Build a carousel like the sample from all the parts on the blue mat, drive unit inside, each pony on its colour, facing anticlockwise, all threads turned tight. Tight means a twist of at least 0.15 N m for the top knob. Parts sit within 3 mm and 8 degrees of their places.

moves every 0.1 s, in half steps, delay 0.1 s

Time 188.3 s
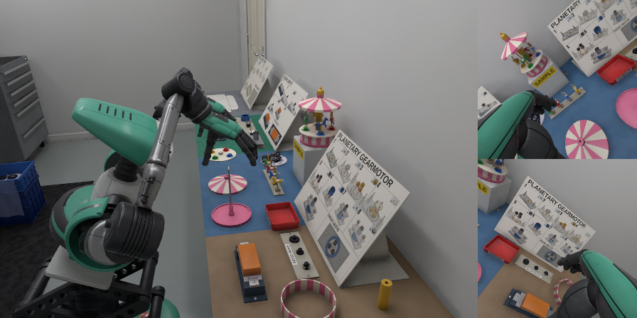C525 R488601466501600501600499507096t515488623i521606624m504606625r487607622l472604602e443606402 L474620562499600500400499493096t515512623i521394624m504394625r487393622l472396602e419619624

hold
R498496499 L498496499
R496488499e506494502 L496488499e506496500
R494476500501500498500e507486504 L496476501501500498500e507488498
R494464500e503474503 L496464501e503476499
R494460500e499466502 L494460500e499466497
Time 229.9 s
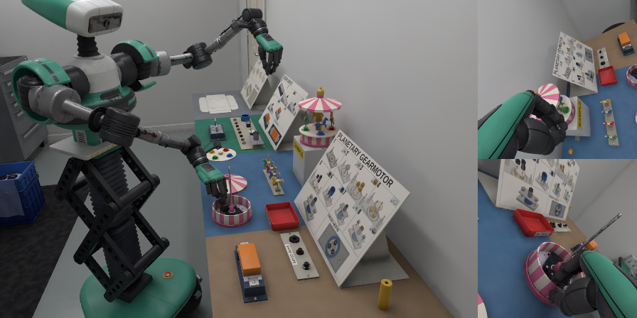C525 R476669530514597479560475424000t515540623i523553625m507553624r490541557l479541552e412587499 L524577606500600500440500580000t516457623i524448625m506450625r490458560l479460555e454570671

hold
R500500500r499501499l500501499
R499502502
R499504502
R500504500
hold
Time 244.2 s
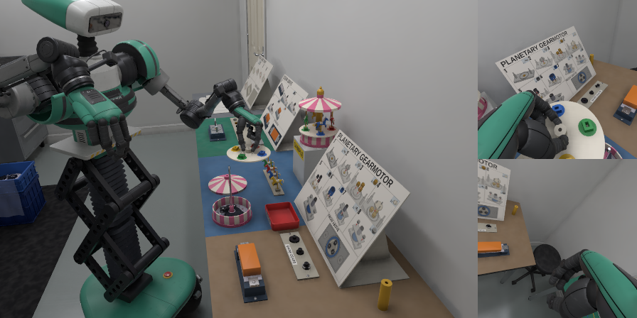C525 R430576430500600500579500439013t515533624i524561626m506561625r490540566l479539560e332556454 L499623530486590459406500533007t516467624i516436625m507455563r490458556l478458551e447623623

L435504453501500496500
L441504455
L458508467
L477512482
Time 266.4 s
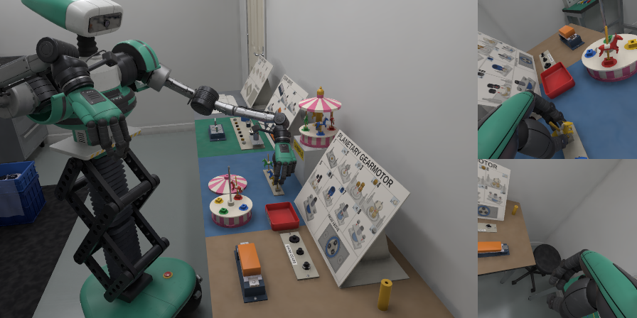C525 R430576430500600500579500439013t515533624i524561626m506561625r490540566l479539560e332556454 L527667556485599493486505599009t515465625i525442626m506440625r490460563l479461557e461606619

Lt502484495r500500497l501499497
Lm499507497
Lr500500497l500500498
Lr500500497l500500498
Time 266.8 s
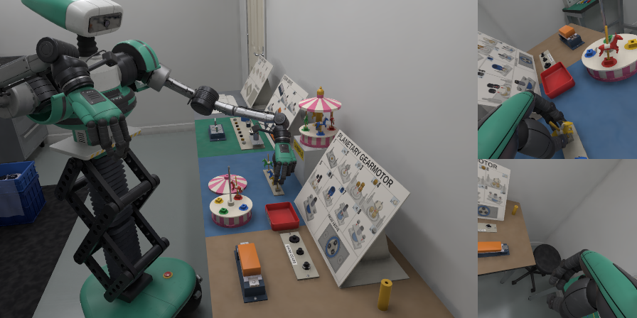C525 R430576430500600500579500439013t515533624i524561626m506561625r490540566l479539560e332556454 L527667556485599493486505599009t515466625i525442626m506441625r490460560l479460554e460606619

L500496500
L500486500
L498470499r499499498l500499499
L492448499500498500500e498500537
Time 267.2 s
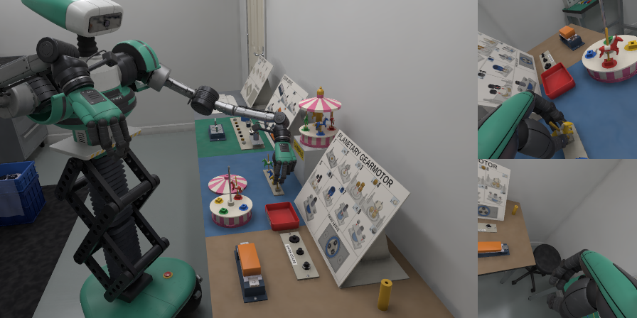C525 R430576430500600500579500439013t515533624i524561626m506561625r490540566l479539560e332556454 L527664556485599493486505599009t515466625i525443626m506441625r490460558l479460552e461606620

L480432496500494500500
L461416489500488500500r500499499l500499499
L444410484500482500500
L428414481500476500500
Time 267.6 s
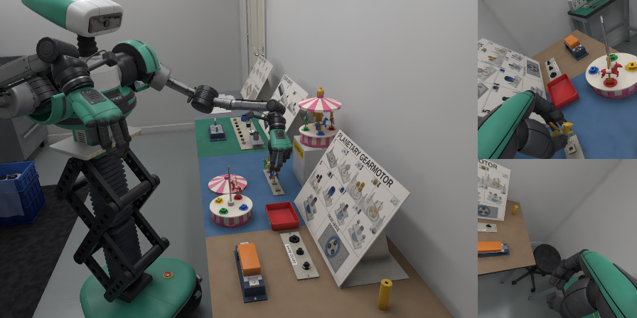C525 R430576430500600500579500439013t515533624i524561626m506561625r490540566l479539560e332556454 L520648554487599492478505597009t514466625i525443626m506441625r490458556l478459551e459608633

L420426476499474502500r500498499
L410440472497470501500
L403450468497468501500
L399460467499468502500
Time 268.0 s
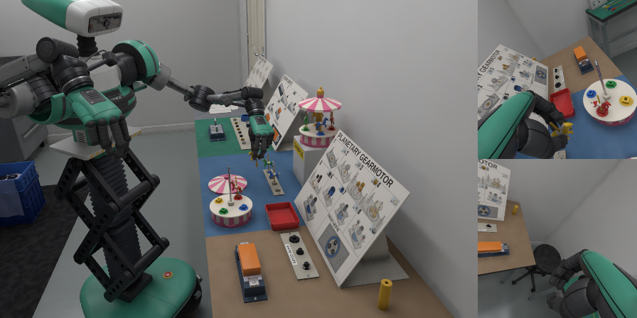C525 R430576430500600500579500439013t515533624i524561626m506561625r490540566l479539560e332556454 L500634547489599489456506590009t514466625i525443626m506441625r490457556l478458551e454610643

L400468465499466502500
L409486462499466502500
L421502459499464502500
L435522455499464502500
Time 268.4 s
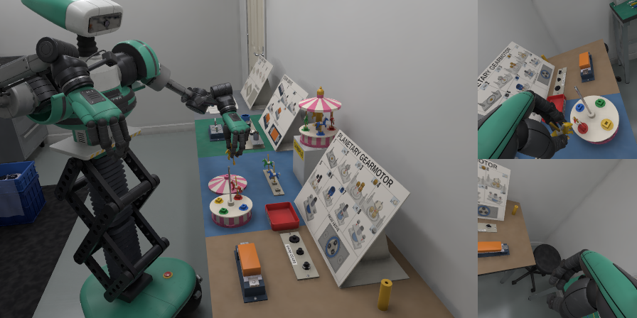C525 R430576430500600500579500439013t515533624i524561626m506561625r490540566l479539560e332556454 L484632540491599487438505578009t514466625i525443626m506441625r490457556l478458551e451615643

L447540451499462502500
L461560447500462500500
L473572447500462500500
L481570456500468500500
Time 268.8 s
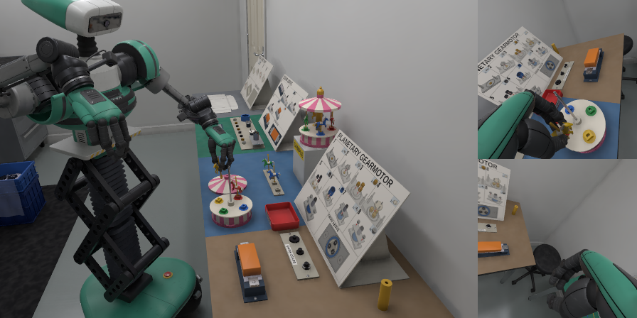C525 R430576430500600500579500439013t515533624i524561626m506561625r490540566l479539560e332556454 L475643530495599485419505559009t514466625i525443626m506441625r490457556l478458551e446623633

L488556467500478500500
L496532482501488498500t504483494
hold
hold
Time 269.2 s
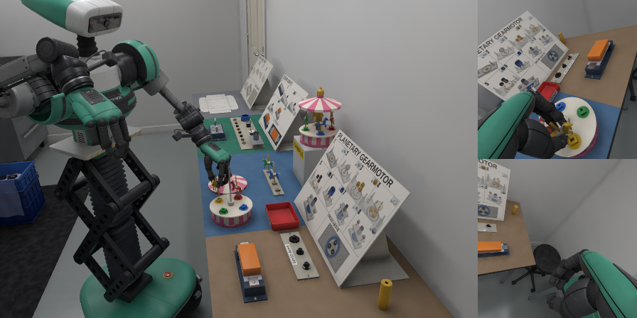C525 R430576430500600500579500439013t515533624i524561626m506561625r490540566l479539560e332556454 L474650525497599485413505549009t515466625i525443626m506441625r490457556l478458551e442626627

hold
L500500500
L500502500499498502500
hold
L500502500499496504500
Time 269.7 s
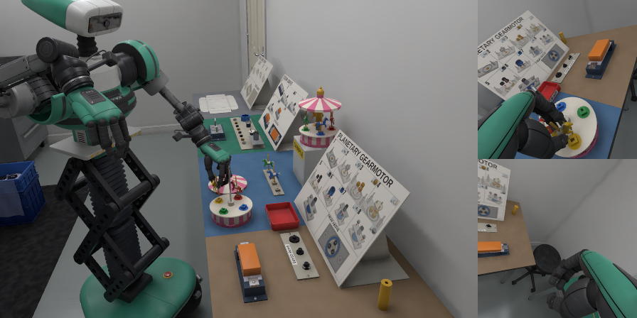C525 R430576430500600500579500439013t515533624i524561626m506561625r490540566l479539560e332556454 L474651525496599484413505549009t515466625i525443626m506441625r490457556l478458551e442626627

L500502500
L500504500499496502500
L500504500499496502500
L500504500
